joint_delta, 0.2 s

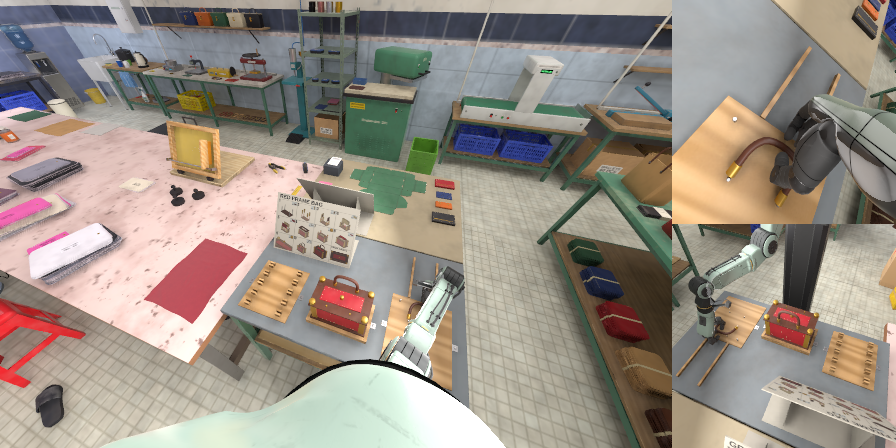R joints 17 27 61 4 -76 -21, 629 -148 17, -41 -3 -91, 91 4 -41, 13, tips 22 33 129, 23 79 131, 8 52 89, -13 49 80. Torso joints 767. Base. Head 23 46. Camera 105 31 940, 64 27 -72, 39 -92 0

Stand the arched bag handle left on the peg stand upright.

R500500500500500500495t500504500i501495500m500500499r500500500 B500500500
